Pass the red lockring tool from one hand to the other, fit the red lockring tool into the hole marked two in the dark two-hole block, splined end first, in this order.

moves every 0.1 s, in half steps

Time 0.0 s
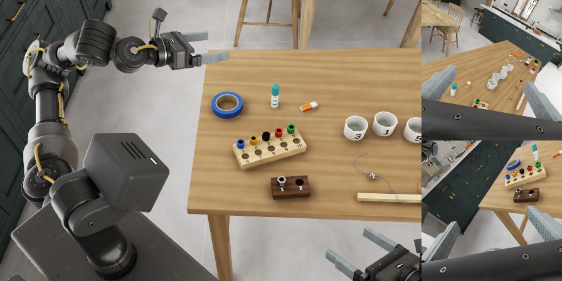C551 R557703338442533574581528551110e582700227 L493654448589523539543484411110e382662449

hold
R500502506 L506516500500502503500
R500504516500498497500 L517540501501504507500
R499508527498496494500 L531570505500508513500
R500510537498494491500 L541592508500510516500
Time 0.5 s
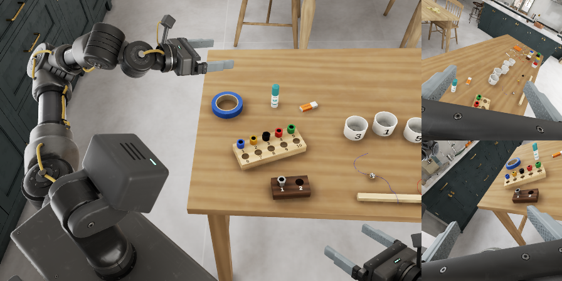C551 R557704342442535573581527552110e583701231 L496663448589529536541486410110e383665449

R502512546497494490500 L545606509499512517500
R502514551497492490500 L546612508500512518500
R500514555495492488500 L546612508500512518500
R498516557497492487500 L548612507501512520460
R500516558497492487500 L548612507500512518460
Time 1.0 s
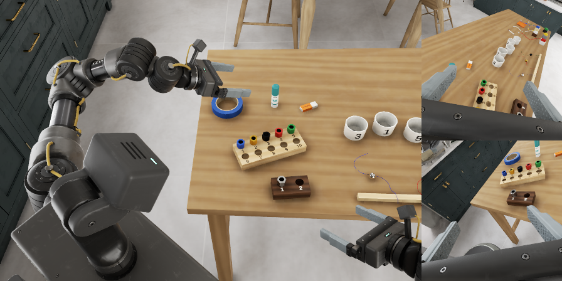C551 R557708354441542568580521557110e589704249 L508690450586543527533492406105e391678451

R501516557497492487500 L546612505500512518460e537544500
R501516557495492488500 L545612506500512518460
R500516555495492488500e516478568 L543610508501512520460
R500516555497492487500e513476565 L545612506501512520467
R501514554497492487500e511472559 L545612506501512520500
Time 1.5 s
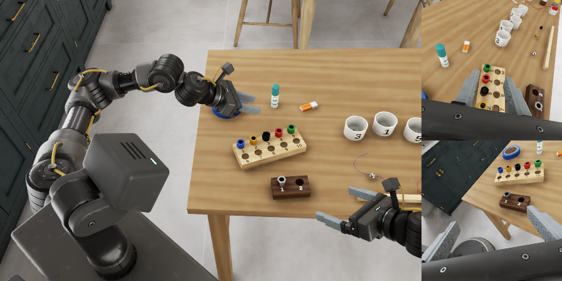C551 R558712368440550563577515562110e592701267 L519717452581556518524497403036e401689450

R501512547497494490500e509472550 L545610506500510518500
R501510538498496491500e508474543 L543606508500510518500
R502508530499496493500e504482533 L536592506500510516500
R503506521498496494500 L528566505500508513500
R500502513 L517540501
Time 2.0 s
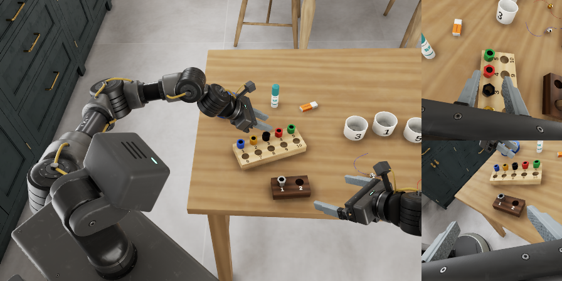C551 R558714376441555559575511565110e594696277 L528739454574566512516500401036e414697448

L506518500
hold
hold
L500498500
hold
hold
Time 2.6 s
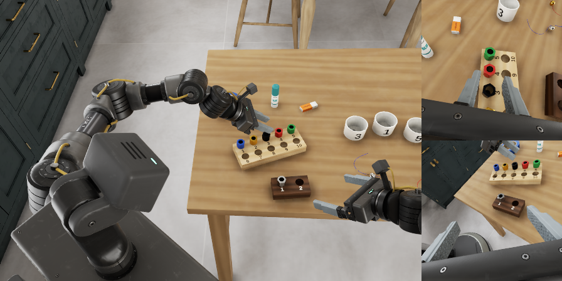C551 R558714376441556559575511565110e594696278 L528740454574567512516500401036e415697448

R500500500 L504506502500496500500
L511516501500488500500
L518528503500480500500
L524534503500474500500
L525536505500476500500
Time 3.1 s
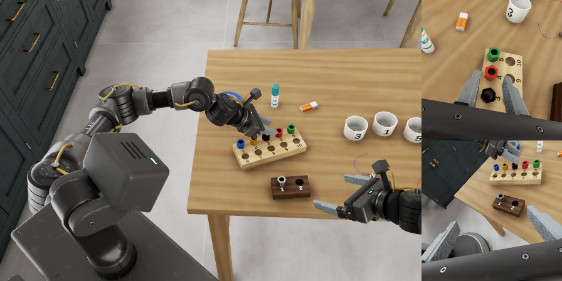C551 R558714377441556559575511565110e594696278 L531745454572567520527500404036e419701446

L525532505500482500500
L519528507501490502500
L518520506
L510514505
hold
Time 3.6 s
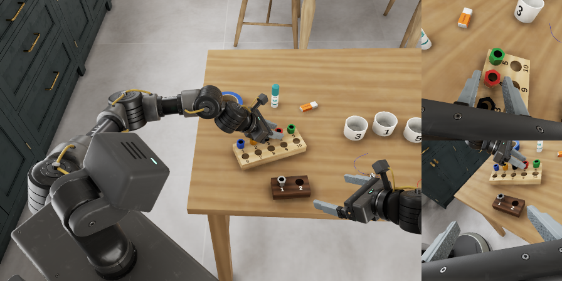C551 R558714377441556559575511565110e594696278 L536751456569567527535500406036e425704444

hold
L499500498500500500464
hold
hold
hold
hold
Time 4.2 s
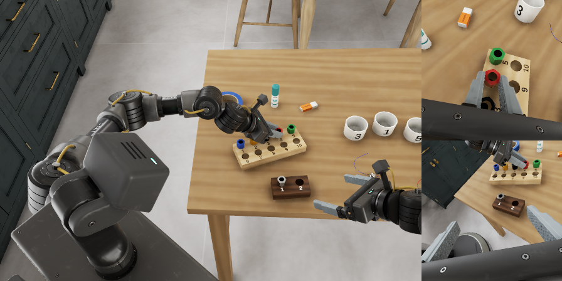C551 R558714377441556559575511565110e594696278 L536751456569567527535500406023e425704444

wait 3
R499504508500500497500 L500482500
R497508518500498497500 L502462499
R493514529499496496500e499490530 L503436495500504500500
R493518535498496494500e500484537 L504428486500512500500
R492520543498494491500e498482547 L508438472500524500500
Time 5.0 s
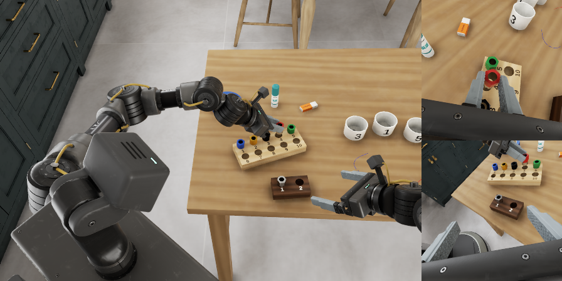C551 R557716381441557557574510566110e594694283 L537742454570567524533500405023e425699446

R492522549497494490500e493486553 L510462460500534503500
R491524555498494488500 L514484451500540503500
R491526555498494488460 L514494449500542503500
R493524553497494490460 L514498449501542502500
R492524552497494490460 L513496447501544502500
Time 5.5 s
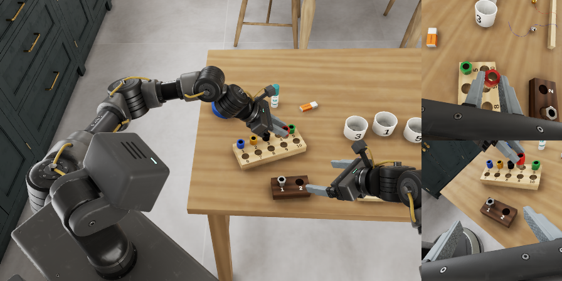C551 R556722393443563553571505570099e591691297 L539737445573568505505501400023e428695446

R492524552497494490460 L511498448501542502500
R492526552499494490460 L511496451498542501500
R493524551499494490472 L511498448498542501500
R491524547498494491500 L511498448500542503500
R489524543498496491500 L510498447501542502500
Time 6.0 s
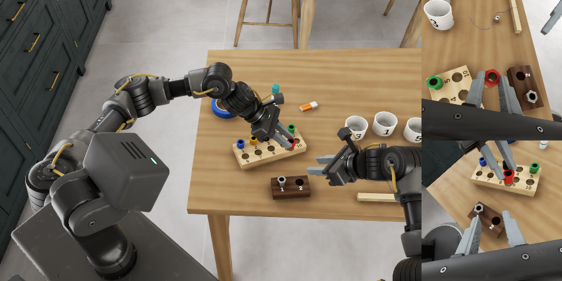C551 R554728406446569548567501574035e586688312 L542736431568569477467501406023e434692446

R488524539498498494500 L510496450501542502500
R488524532499498496500 L508498451500542503500
R485520523 L508496454500540503500
R486518514 L506498461500532503500
R489514509 L504498473501522502500
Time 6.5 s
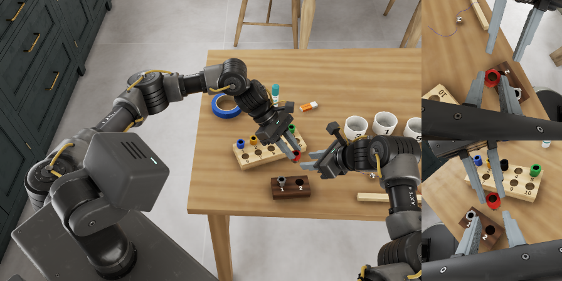C551 R551734413447571546566500575035e581688320 L545736420556570456438501422023e444686443

R494508505 L501498486500512500500
L500498494
hold
hold
R491506508
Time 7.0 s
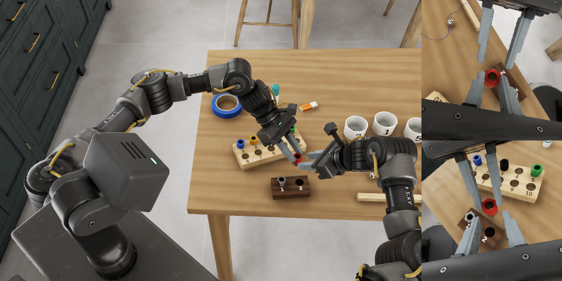C551 R550735414447571547566500575035e581689321 L545736418553570453434500425023e446685442

R483514514499500498500
R479516515
R485512513
R492506506
hold
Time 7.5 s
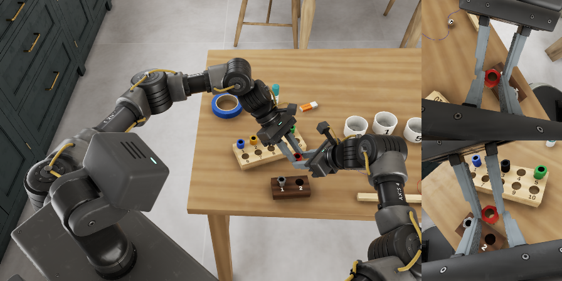C551 R546738417447571546566500575035e579690324 L545736418554570453434501425023e446685442

R499500498
R499500498502500499465
hold
R500500500
hold
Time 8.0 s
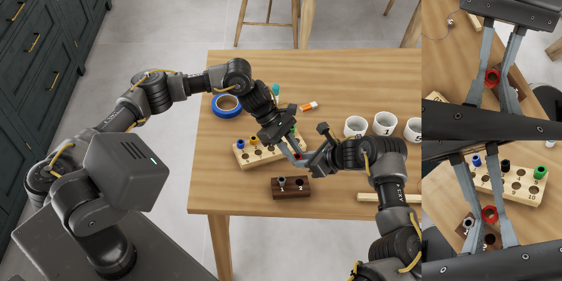C551 R546738417448571547566499575023e579690323 L545736418553571453434500425023e446686442

hold
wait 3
L500500500500500500521
R500500500500502500500 L498496501
R500504494501510502500 L485480510
R502506490504518502500 L468462524500496500500
